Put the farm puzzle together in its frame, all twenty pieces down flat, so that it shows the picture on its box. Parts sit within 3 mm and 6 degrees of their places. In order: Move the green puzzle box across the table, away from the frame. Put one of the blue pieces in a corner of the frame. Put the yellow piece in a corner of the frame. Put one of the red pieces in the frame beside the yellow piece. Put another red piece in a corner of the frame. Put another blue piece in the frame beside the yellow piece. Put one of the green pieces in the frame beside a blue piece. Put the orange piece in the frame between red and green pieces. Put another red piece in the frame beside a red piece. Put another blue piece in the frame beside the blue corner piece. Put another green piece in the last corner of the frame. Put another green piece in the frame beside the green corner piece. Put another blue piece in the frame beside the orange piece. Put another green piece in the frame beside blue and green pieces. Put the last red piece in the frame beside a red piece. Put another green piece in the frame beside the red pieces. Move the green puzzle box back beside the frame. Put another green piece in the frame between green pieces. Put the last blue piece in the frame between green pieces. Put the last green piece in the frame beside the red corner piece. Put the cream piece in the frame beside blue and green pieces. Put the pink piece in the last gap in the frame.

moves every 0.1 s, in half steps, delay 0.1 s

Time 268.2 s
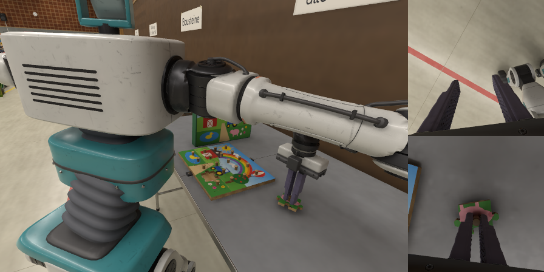C523 R571607378500600500559500420012e565525304 L381586458500600500591500458058e317518419

R477460531499462499500
R465474542499446501500
R455488551499432501500
R449496557500424500500
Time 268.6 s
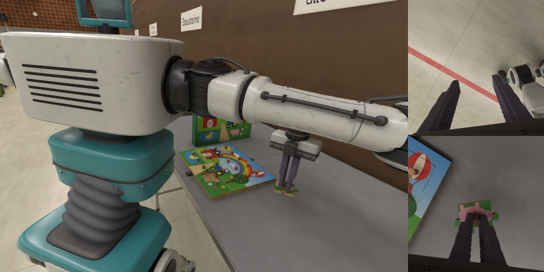C523 R565600385500600499583499444012e571522314 L381586458500600500591500458058e317518419

R445500555501420501500
R442500552501420501500
R441500548500420500500
R440500544500420500500
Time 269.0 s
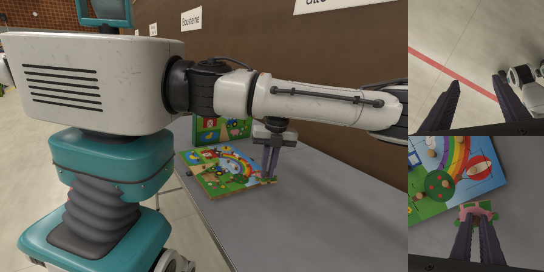C523 R552599397501600499600499503012e578520330 L381586458500600500591500458058e317518419

R436500537501420501500e517490570
R433500531501420501500e510484571 Le500498500
R430500525501420501500
R427500522500420500500
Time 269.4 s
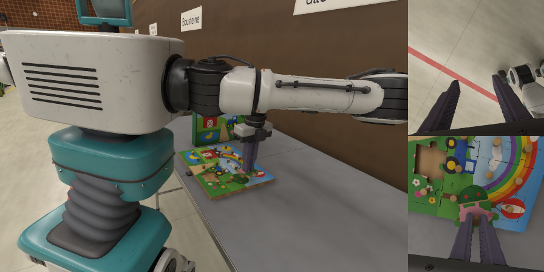C523 R538600405501600500579499562012e580517347 L381586458500600500591500458058e317518419

R425502517500420500500
R425504511500420500500e493490582
R431506508501426501500e486490577
R438510507500436503500
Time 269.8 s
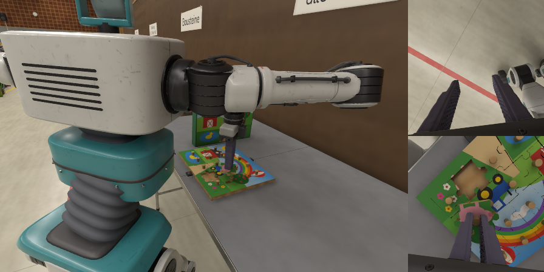C523 R521600409502600501528499596012e578515366 L381586458500600500591500458058e317518419

R449514505499450501500
R460516502500462500500
R472514502501474501500
R483514500500484503500
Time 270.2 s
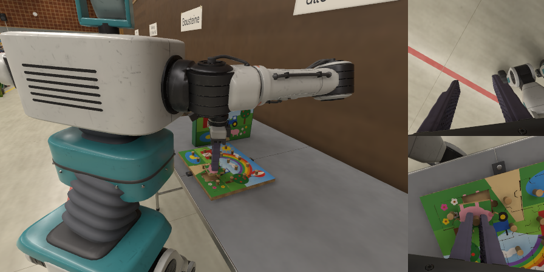C523 R511603409501600501492500600012e575516378 L381586458500600500591500458058e317518419

R493518501
R499522501
R500518500
R500510500501500499500
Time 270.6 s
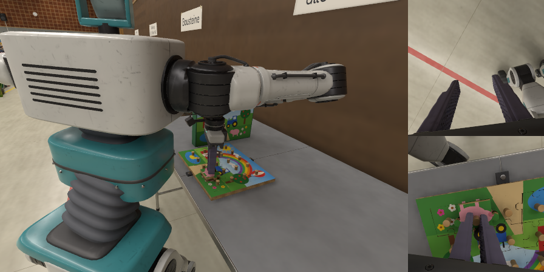C523 R509608410500600500487500599012e574519379 L381586458500600500591500458058e317518419

R500506500
hold
hold
hold
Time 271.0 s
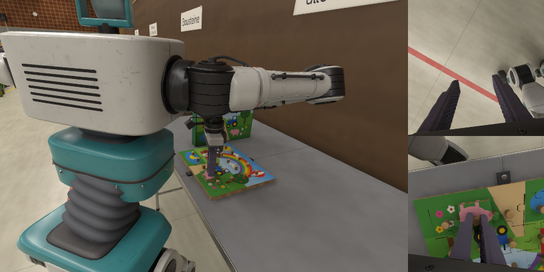C523 R509609410500600501487499599012e574519379 L381586458500600500591500458058e317518419

hold
R501500501
R503502503
R501506501
R501508499
R501510499
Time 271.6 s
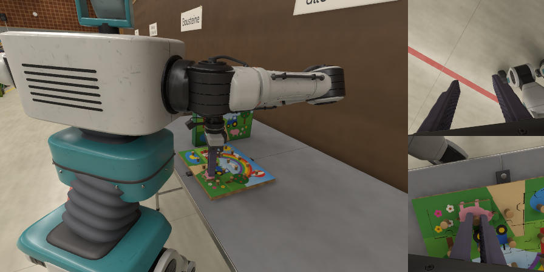C523 R509609410500600501487499599012e574519379 L381586458500600500591500458058e317518419

R500500500
hold
hold
hold
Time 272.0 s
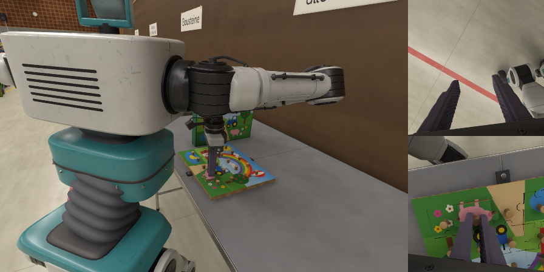C523 R509609410500600501487499599012e574519379 L381586458500600500591500458058e317518419

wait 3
R501502499
R501504499
R500506500
hold
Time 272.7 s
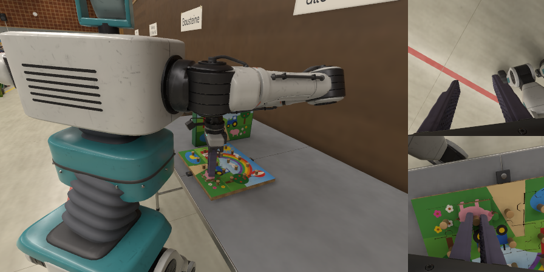C523 R509610410500600501487499599012e574520379 L381586458500600500591500458058e317518419

hold
R500502497
R500504497
R501506499497500500500
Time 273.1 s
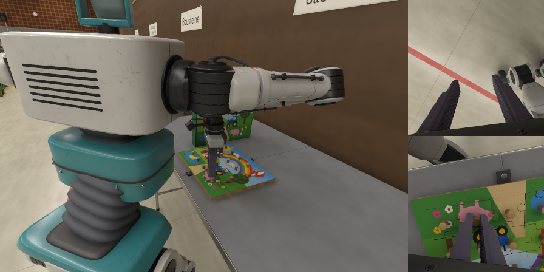C523 R509610410500600501487499599012e574520379 L381586458500600500591500458058e317518419

R501508499
hold
R500504497
R500506497
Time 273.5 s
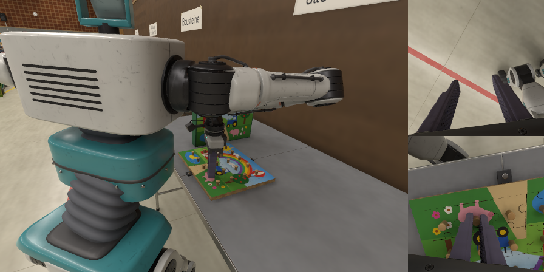C523 R509611410500600501487500599012e574521380 L381586458500600500591500458058e317518419

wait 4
R501506499
R500506497
R500506494
R499506496
R499506499
hold
R497506497
R497506500
R500506500
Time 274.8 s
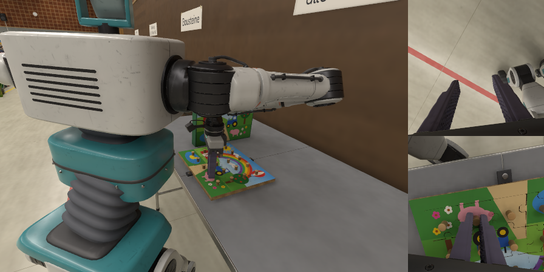C523 R509611410501600500487500599012e574521380 L381586458500600500591500458058e317518419

R501504501
hold
R503506500
hold
R504506499
R506506497
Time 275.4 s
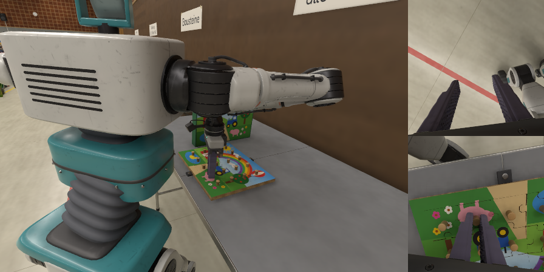C523 R509611410500600500487500599012e574521380 L381586458500600500591500458058e317518419

R504506496
R503506494
hold
R502506493
R500506492
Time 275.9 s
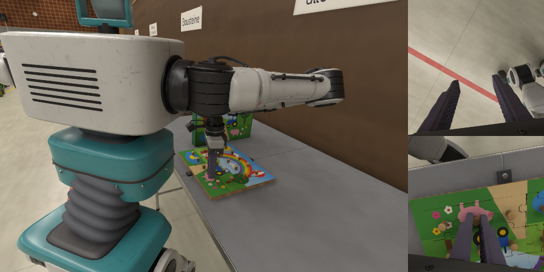C523 R509611410500600501487499599012e574521379 L381586458500600500591500458058e317518419

hold
R497506491
R496508493
hold
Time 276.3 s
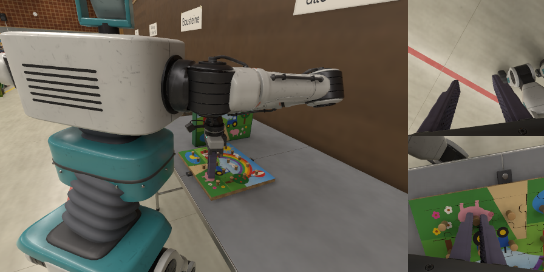C523 R509611410501600501487499599012e574521380 L381586458500600500591500458058e317518419

R494506494
R493506496
R496506498
R494506500
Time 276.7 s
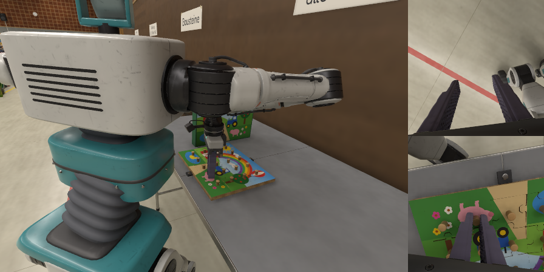C523 R509611410501600500487500599012e574521380 L381586458500600500591500458058e317518419

R496506501
R497504503
R497504506
R498506507
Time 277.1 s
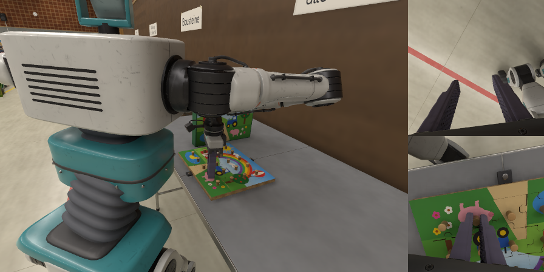C523 R509611410501600500487500599012e574521381 L381586458500600500591500458058e317518419

R503504506
R506504506
hold
R507506502
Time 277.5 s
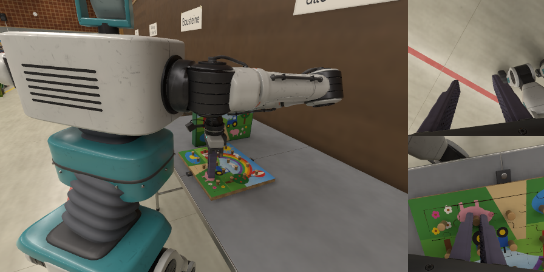C523 R509611411500600500487500599012e574521380 L381586458500600500591500458058e317518419

R507506499
R507506496
R506506494
R507506493
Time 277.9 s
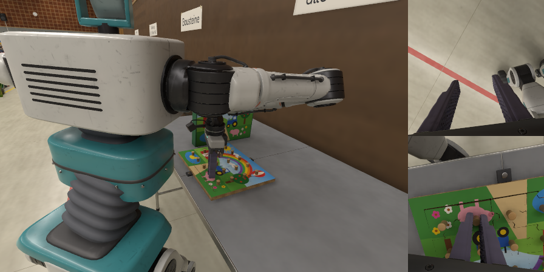C523 R510611410500600500486500599012e574521379 L381586458500600500591500458058e317518419

R507506493
R506506492
R505506487
R505508487499500499500
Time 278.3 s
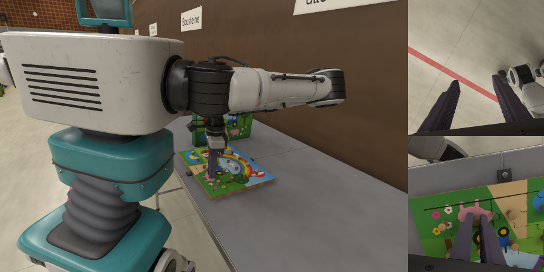C523 R510611410500600501486499599012e575521378 L381586458500600500591500458058e317518419

R502508490
R500508492
R499508496497498500500
R497508497
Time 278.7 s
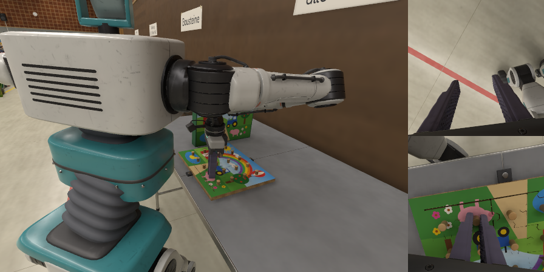C523 R510611410500600500486500599012e574521379 L381586458500600500591500458058e317518419

R497506500500500500500
R499506496
R502506496500502500500
hold
R501506499500500500500
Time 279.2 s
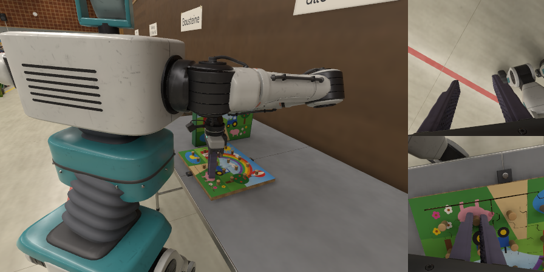C523 R510611410500600500486500599012e574521379 L381586458500600500591500458058e317518419

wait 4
R500504500
R499506499
R497506497
hold
R493506498
R492504497
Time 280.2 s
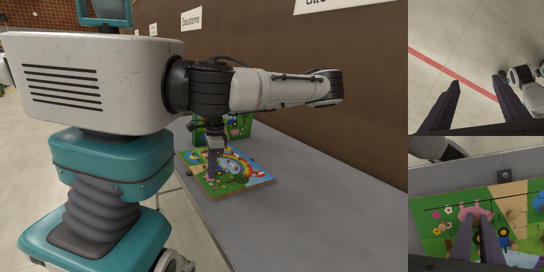C523 R509611410500600500486500599012e574521380 L381586458500600500591500458058e317518419

R493506498
R494506500
R490506501
R491504503
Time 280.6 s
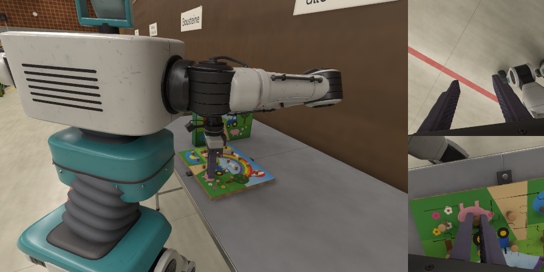C523 R509611410501600500487500599012e574521381 L381586458500600500591500458058e317518419

R490504504
hold
R494506503501500501500
R497506503
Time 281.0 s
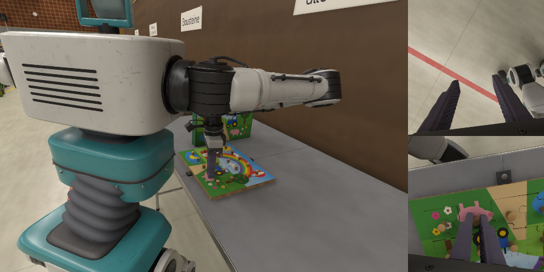C523 R509611410501600500487500599012e574521381 L381586458500600500591500458058e317518419

R499508501
R500500500500500500500
hold
hold
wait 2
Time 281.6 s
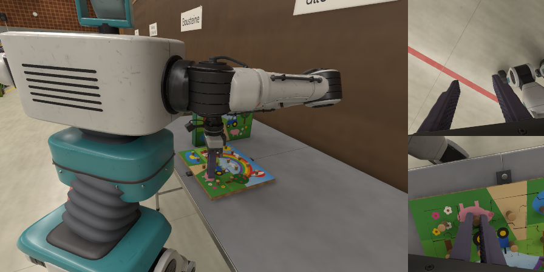C523 R509611410501600500487500599012e574521380 L381586458500600500591500458058e317518419

hold
R499498501500500500518
hold
R500500500
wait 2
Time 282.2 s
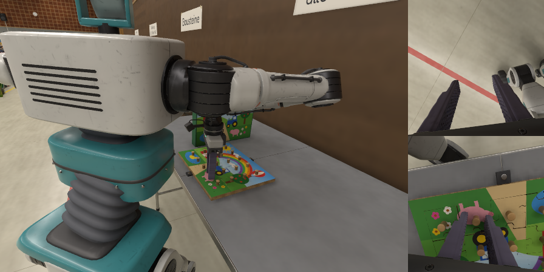C523 R509611410501600500487500599030e574521381 L381586458500600500591500458058e317518419

R500500500
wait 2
R500474500
R501452501500500500528
R507458504
R517470509
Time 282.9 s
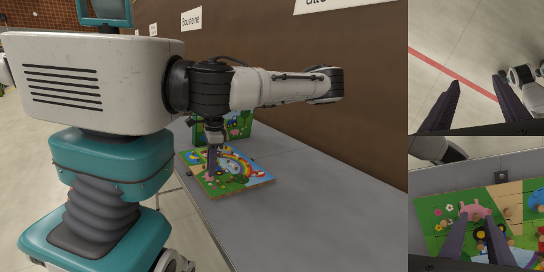C523 R509605411501600500487500599030e575518379 L381586458500600500591500458058e317518419

R527462516
R536448523
R538432531
R532420536
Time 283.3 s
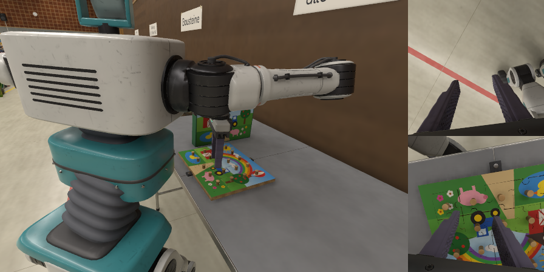C523 R516595415501600500487500599058e577513372 L381586458500600500591500458058e317518419

R512414541e494460508
R492414544500500500500e485454528
R477422539
R468434533
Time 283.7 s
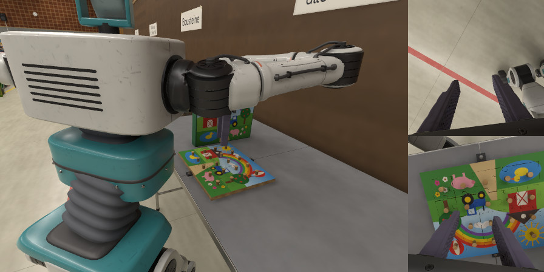C523 R517575424500600500487500599058e574504377 L381586458500600500591500458058e317518419

R470450526
R474464519
R481478512
R489486508
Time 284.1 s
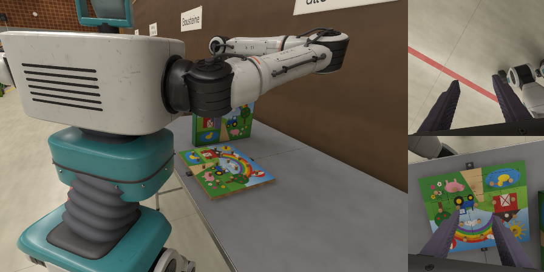C523 R511565429501600500487500599058e570499384 L381586458500600500591500458058e317518419

R496494504
hold
hold
hold
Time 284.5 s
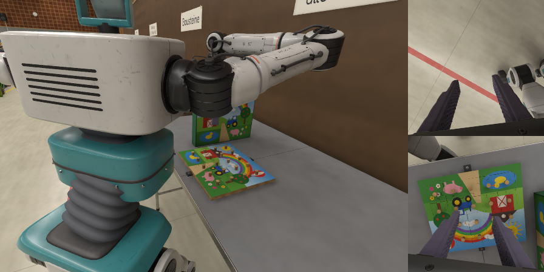C523 R510564430500600500487500599058e569499384 L381586458500600500591500458058e317518419

R500500500
hold
hold
hold
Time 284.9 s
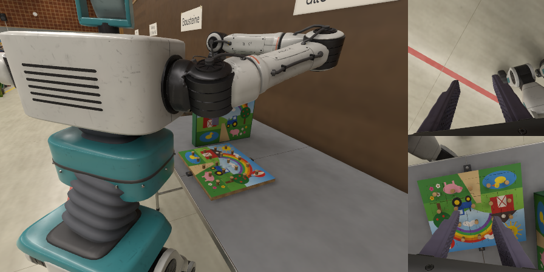C523 R510564430500600500487500599058e569499384 L381586458500600500591500458058e317518419

hold
hold
hold
hold
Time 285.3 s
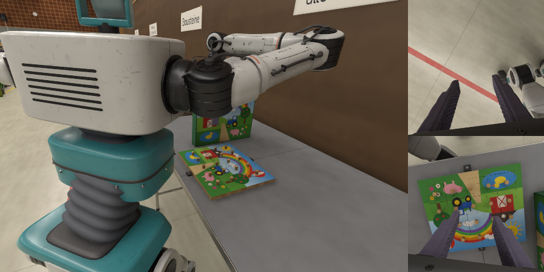C523 R510564430500600500487500599058e569499384 L381586458500600500591500458058e317518419

done
